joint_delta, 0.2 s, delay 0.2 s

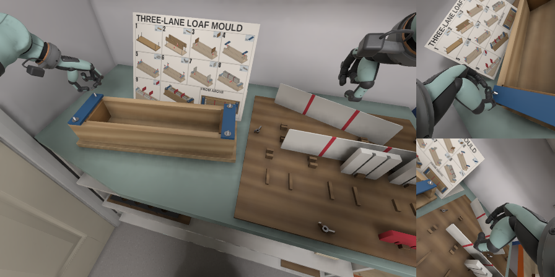R joints 99 90 -61 126 114 -103 102, 467 -262 251, 0 0 -100, 99 -17 0, 15, tips 14 20 90, 14 59 91, 5 37 62. L joints 80 63 -55 51 131 -81 -20, 659 360 124, 0 0 -100, -70 71 0, 6, tips 15 -25 90, 15 -50 91, 6 -38 52. Torso joints 210. Base. Head 0 40. Camera 164 0 468, 65 0 -76, 0 -100 0

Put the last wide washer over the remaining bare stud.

R500500500500500500500501t500500500m500500500 L492500501505496508497494t501496498i501504499m500500500 B500500500 E500500
